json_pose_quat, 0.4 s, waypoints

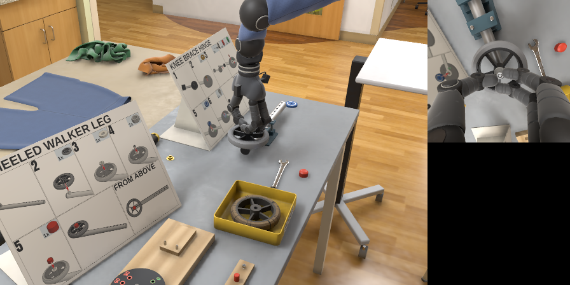R 800 -247 919, -1 0 -100, -98 19 1, 0, tips 0 -13 159, 15 15 161, -15 4 157. Base. Camera 116 740 1585, 55 -66 -51, -77 -64 1
{"arm": {"position": [0.800, -0.247, 0.919], "rotation": [0.004, 0.637, -0.771, -0.005], "gripper": 0.000, "thumb": [0.000, -0.013, 0.159], "index": [0.015, 0.015, 0.161], "middle": [-0.015, 0.004, 0.157]}, "base": [0.000, 0.000, 0.000]}

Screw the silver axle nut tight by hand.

{"arm": {"position": [0.804, -0.250, 0.919], "rotation": [0.004, 0.281, -0.960, -0.003], "thumb": [0.000, -0.006, 0.154], "index": [0.015, 0.003, 0.155]}, "base": [-0.001, 0.000, 0.000]}
